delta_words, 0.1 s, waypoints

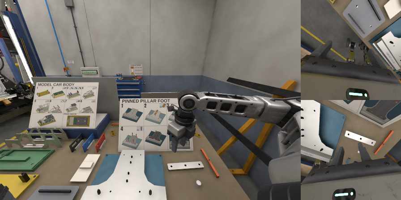R 117 331 318, -3 100 3, 81 1 59, 44. L -347 310 77, 0 100 0, 84 0 54, 110. Base. Head -33 22. Camera 479, 0 37 93, 100 0 0

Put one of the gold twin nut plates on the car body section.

R right 76 down 13 away 16 tipaway 1 ccw 1 L left 1 near 1 tipaway 0 B500500500
